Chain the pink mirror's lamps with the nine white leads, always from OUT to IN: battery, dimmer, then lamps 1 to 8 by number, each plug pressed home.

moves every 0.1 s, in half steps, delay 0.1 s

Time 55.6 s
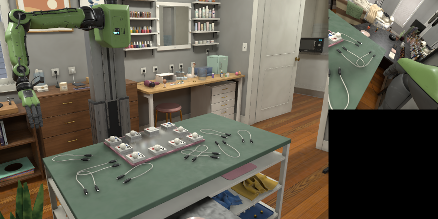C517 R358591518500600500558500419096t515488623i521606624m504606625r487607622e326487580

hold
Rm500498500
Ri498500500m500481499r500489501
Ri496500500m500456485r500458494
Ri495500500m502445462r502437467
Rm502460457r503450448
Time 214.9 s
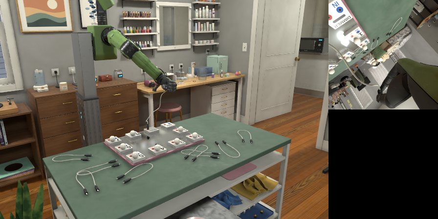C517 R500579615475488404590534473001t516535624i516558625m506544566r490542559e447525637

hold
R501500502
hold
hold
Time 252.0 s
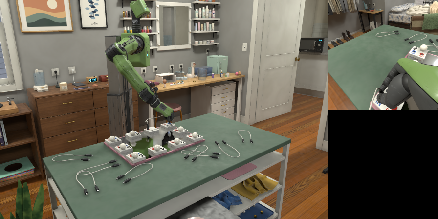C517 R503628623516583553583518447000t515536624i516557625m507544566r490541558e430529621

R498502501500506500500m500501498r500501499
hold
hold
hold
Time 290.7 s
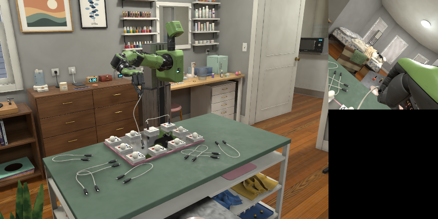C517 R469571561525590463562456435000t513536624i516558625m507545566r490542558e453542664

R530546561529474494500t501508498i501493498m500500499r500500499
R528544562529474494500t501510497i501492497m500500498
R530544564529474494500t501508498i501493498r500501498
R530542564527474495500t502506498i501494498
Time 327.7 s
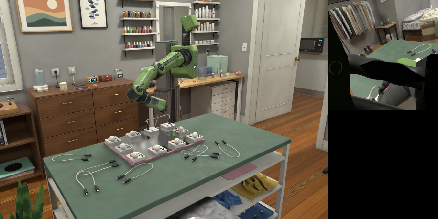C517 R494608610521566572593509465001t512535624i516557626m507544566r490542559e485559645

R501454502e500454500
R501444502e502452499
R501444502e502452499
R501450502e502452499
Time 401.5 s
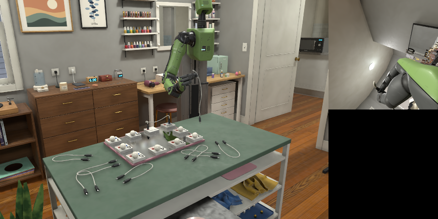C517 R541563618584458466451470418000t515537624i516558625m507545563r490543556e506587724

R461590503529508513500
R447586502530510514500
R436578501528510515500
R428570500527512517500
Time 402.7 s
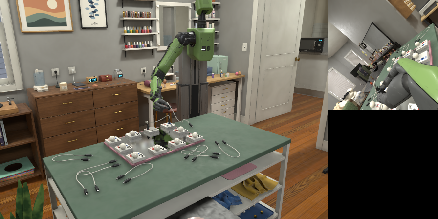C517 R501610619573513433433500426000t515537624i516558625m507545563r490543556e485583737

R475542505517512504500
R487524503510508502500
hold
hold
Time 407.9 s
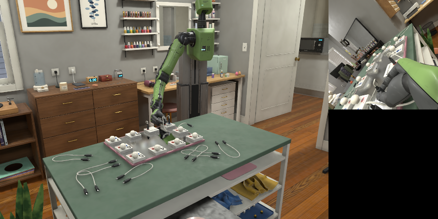C517 R496631620565523428425506434000t517538624i516559625m507545563r490543556e494587734

hold
hold
hold
R501514504t502528487i506471486
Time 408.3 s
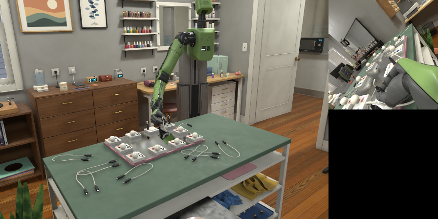C517 R496631620565523428425506434000t517538624i516559625m507545563r490543556e494587734

R502516506t502529486i506470485
R502518506
R502520506
hold
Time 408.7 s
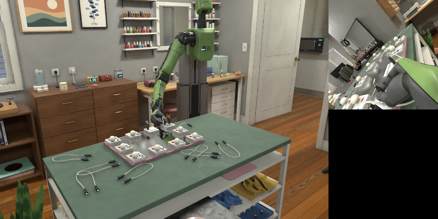C517 R496631620565523428425506434000t518539624i516559625m507545562r490543556e494587734

hold
hold
R502516506
hold
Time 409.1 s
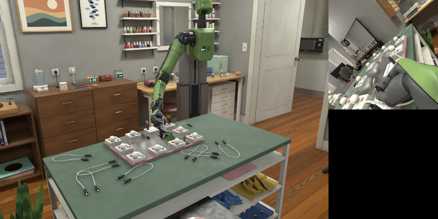C517 R496632620565523428425506434000t518539624i516559625m507545562r490543556e494587733

hold
R504518507t501531484i506468483
R506518511i506467483
hold
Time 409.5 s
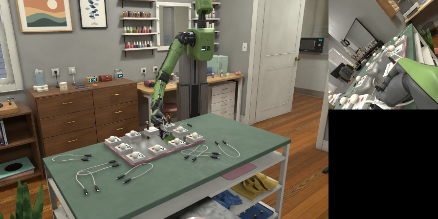C517 R496632620565523428425506434000t518539623i517559625m507545563r490543556e494587733

hold
hold
Rt503531484i506466481
hold
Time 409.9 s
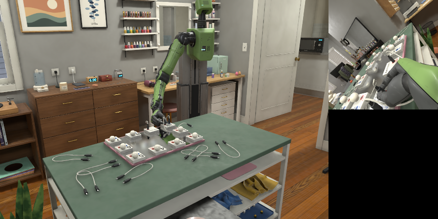C517 R496633621565523428425507434000t517540623i517560626m507545563r490543556e494587734

hold
hold
hold
hold
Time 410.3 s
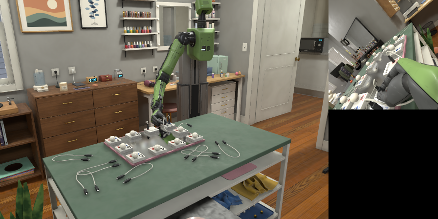C517 R496632620565523428425507434000t517540623i516560626m507545563r490543556e494587734

hold
hold
R501508504
R501504502i507466482
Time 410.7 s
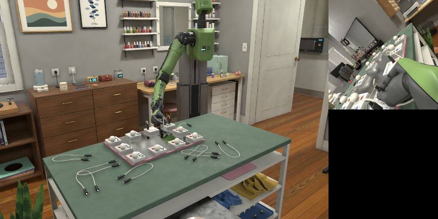C517 R496632620565523428425507434000t517540623i516560626m507545562r490543556e494587734

R501502502t502522490i505474488m500500502r500500502
R501504502t500504498i502491497m500499507r500498506
Rt499492501i500503500m499499510r500497507
Rt499490501i499505500r500499506
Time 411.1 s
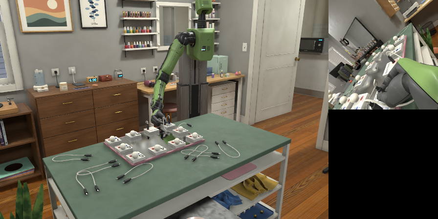C517 R496632620565524428425507434000t516538623i516560626m507544567r490541560e494587734

Rt499490501i499505500m500500505r500500505
Rt499495501i499503500
Rt500498500i500501500
R500498503i500499500
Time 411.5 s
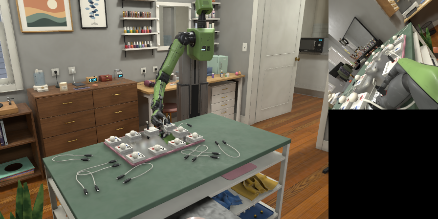C517 R496633620565524428425507435009t515530624i515565626m507543574r490540566e494587734

R495494507500498500500
R489486512
R483476520500496500500
R476468525502494499500
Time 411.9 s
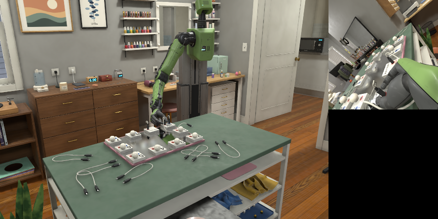C517 R495631622566524429425508434009t515529624i515564626m507543574r490540566e492587736

R475456526502494499500
R478442521502492499500
R484428516504494499500
R490422510506494501500t500499500i500502500
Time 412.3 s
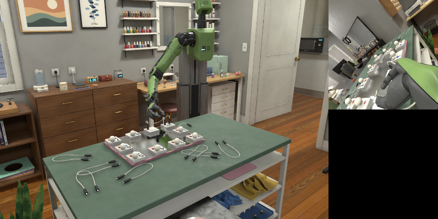C517 R490621627569525432429509430010t515529624i515564626m507543574r490540566e481582743

R490430503499488511500
R485444497489482522500
R479452494485480528500
R479452494484480531500
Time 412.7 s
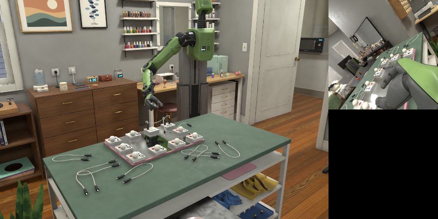C517 R488608628572530438435500424011t515528624i515566626m507543574r490540566e470571745

R479450494483480532500
R478450495484480531500
R476452496484482531500
R476454496486482533500
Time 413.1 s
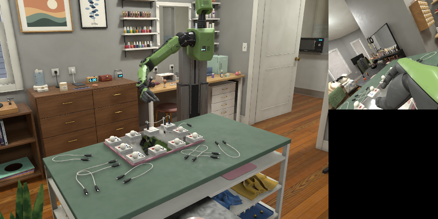C517 R483598627572541444448478417011t515528624i515566626m507543574r490540566e465563743

R475458498486484533500
R472458497486484533500
R472462500487484534500
R468466503487486534500
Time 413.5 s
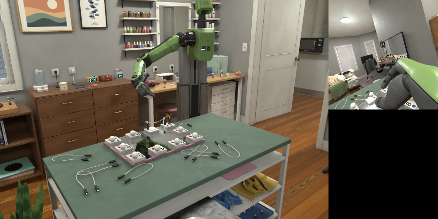C517 R477590626568552448466459415011t515528624i515566626m507543574r490540566e461555740

R464472504488486536500
R460476505489488537500
R458478506491488536500
R457482507491490536500
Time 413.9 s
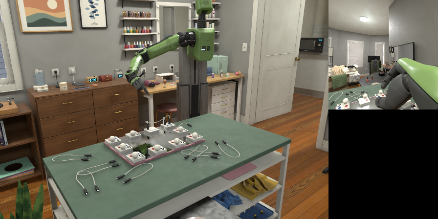C517 R469585627557564449486446417011t515528624i515566626m507543574r490540566e457546739

R455484509492490538500
R455484509492490538500
R452484508494490536500
R452484508495490538500
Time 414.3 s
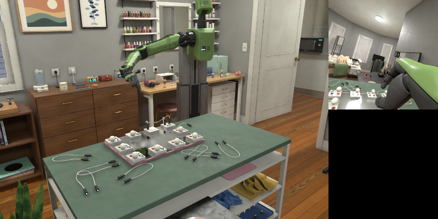C517 R459582629542575449507441420011t515528624i515566626m507543574r490540566e455539737

R450484508495492538500
R450484508495492538500
R448486509495490538500
R448486509496490539500
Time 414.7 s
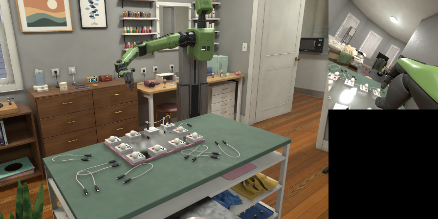C517 R448579631524582448528443423011t515528624i515566626m507543574r490540566e454532736

R448486509496492539500
R448484509496492539500
R449484511496490539500
R451484510498490538500
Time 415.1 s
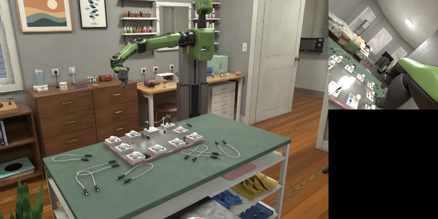C517 R436576633504585447548452427012t515528624i515566626m507543574r490540566e454526734

R451486510498492538500
R449486511498492538500
R449488514501490538500
R450492515501490538500
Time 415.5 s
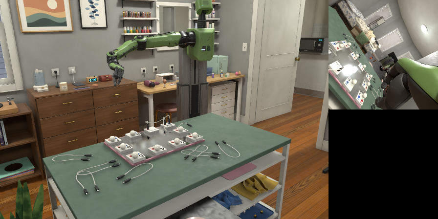C517 R425573635485582445564466431012t515528624i515566626m507543574r490540566e455522732

R450494515502490540500
R450496515502492537500
R457496514504492533500
R466496512503494526500
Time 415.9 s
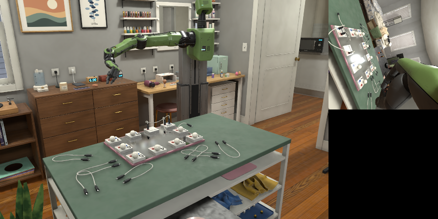C517 R414572638467577445575486436012t515528624i515566626m507543574r490540566e455519731

R479496507501496517500
hold
hold
hold
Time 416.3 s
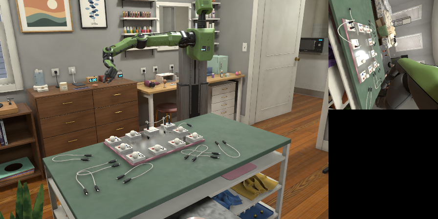C517 R410572640461574445578494438012t515528624i515566626m507543574r490540566e456518730

hold
R501502502
R501508502e500508500
R501520502e500520500
R502536499e500534500
R502550499e498546501
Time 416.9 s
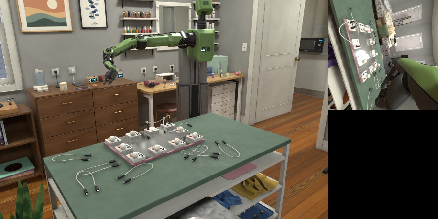C517 R410574640461574445578494437012t515528624i515566626m507543574r490540566e455519730

R500556500e500552503
R500552500e498550501
R500548500e500548500
R500546500e500546500
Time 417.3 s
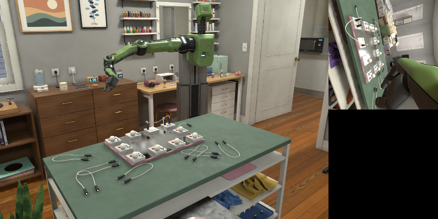C517 R410586640461574445578494437012t515528624i515566626m507543574r490540566e455530730

R500546500e500546500
R500548500e500546500
R499548498e500546500
R500546500e500546500
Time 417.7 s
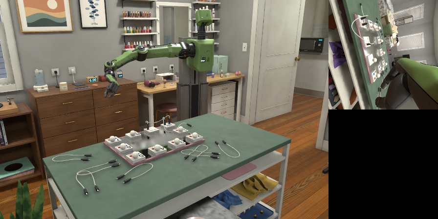C517 R410596640461574445578494437012t515528624i515566626m507543574r490540566e455539730

R500536500e500542497
R500522500e502530496
hold
hold
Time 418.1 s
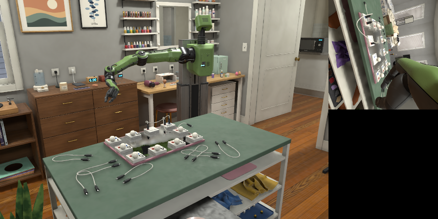C517 R410602640461574445578494437012t515528624i515566626m507543574r490540566e456548730

hold
hold
hold
B500500501
B500500506
